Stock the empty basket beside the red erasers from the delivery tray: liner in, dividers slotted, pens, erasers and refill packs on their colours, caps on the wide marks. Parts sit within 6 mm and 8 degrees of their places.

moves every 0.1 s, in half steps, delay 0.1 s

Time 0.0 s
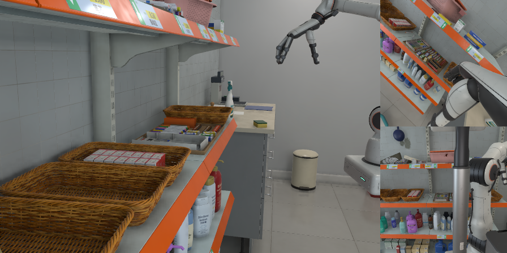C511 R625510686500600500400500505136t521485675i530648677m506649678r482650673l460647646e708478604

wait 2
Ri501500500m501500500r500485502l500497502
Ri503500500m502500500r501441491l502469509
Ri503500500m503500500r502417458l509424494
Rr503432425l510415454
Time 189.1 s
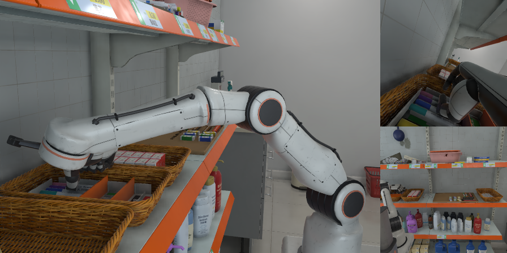C511 R428582476479584549516453587003t524549655i525585657m510562597r486559586l469557578e536533456

hold
hold
hold
hold
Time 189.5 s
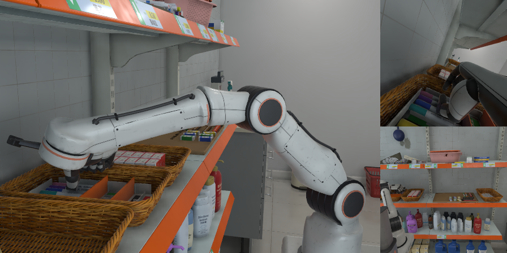C511 R428582476479584549516453587003t524549655i525585657m510562597r486559586l469557578e536533456

hold
hold
hold
Ri500499500
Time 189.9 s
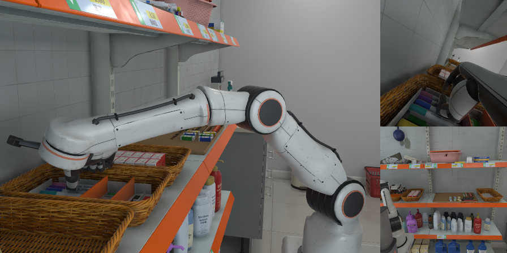C511 R428582476479584549516453587003t524549655i525585657m510562597r486559586l469557578e536533456

hold
Rm499500509r500499508l501498507
R504482506m499500504r500499504l500499503
R506460513m500500503r500500503l500500502
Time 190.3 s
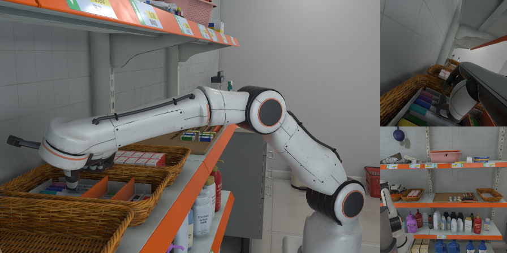C511 R428582476479584549516453587003t524549655i525584657m509561602r486558590l470556582e536533456

R514442537497502503500m500500503r500500503l501500502
R524438567492502503500m500500503r500500503l501500502
R532446591m500501503l501500502
R534458598495500502500l500500501
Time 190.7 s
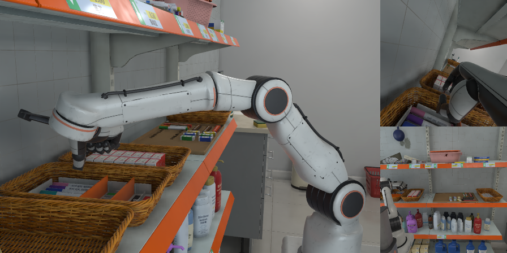C511 R431571486478586547517456588003t524549655i525584657m509561604r486558593l470556584e540527460

R533472604495502502500
R533480606496502500500
R534488609497502501500r500499500
R534494609497502501500
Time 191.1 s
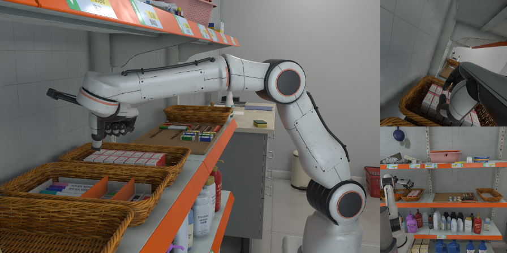C511 R437566508478587544518460590003t524549655i525584657m509562605r486558594l470556585e550518470

R534498609
R534500609498502499500
R534502609497502501500
R534504609497502501500
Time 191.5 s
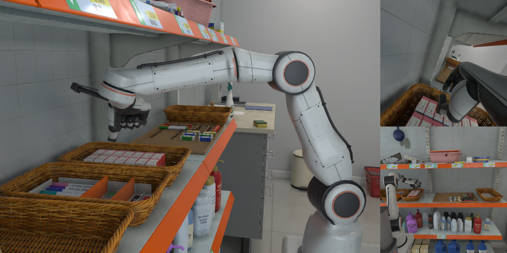C511 R444566531478588542519462591003t524549655i525584657m509562605r486557594l470556585e559513478

R533506606
R532508608498502499500
R532508608496502500500
R534508609
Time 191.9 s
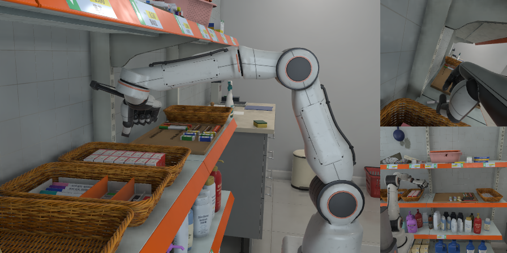C511 R450568555479590539520465592003t524549655i525584657m509562605r486557594l470556585e564511484

R533506606497502501500
R531508606496502499500
R531510606496502499500
R532510608496502500500
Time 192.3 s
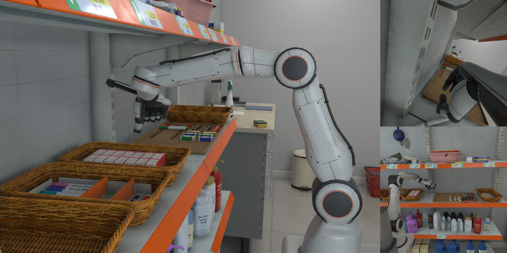C511 R456570577480591535520469593003t524549655i525584657m509562605r486557594l470556585e565511490

R534508609496502500500
R532510608496502499500
R531512606496502499500
R531512606496502500500
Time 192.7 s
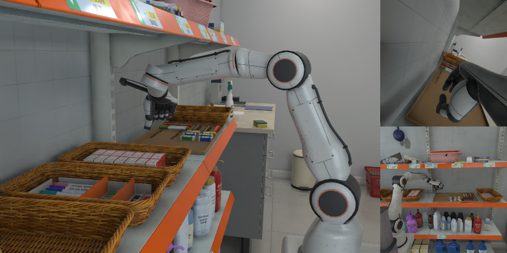C511 R463573601481593531521473594003t524549655i525584657m509562605r486557594l470556585e564513498

R531512610496502500500
R530512607496502500500
R530516607496500500500
R531516606
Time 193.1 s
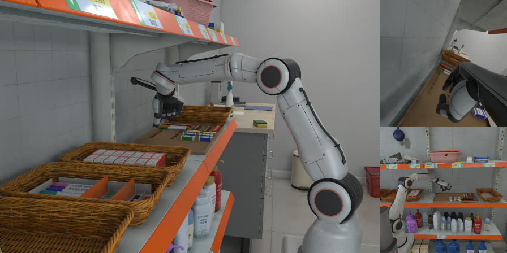C511 R469576624482595526522478595003t524549655i525584657m509562605r486557594l470556585e560517508

R531516606501500503500
R530518603500500504500
R531520606
R531522606502498505500
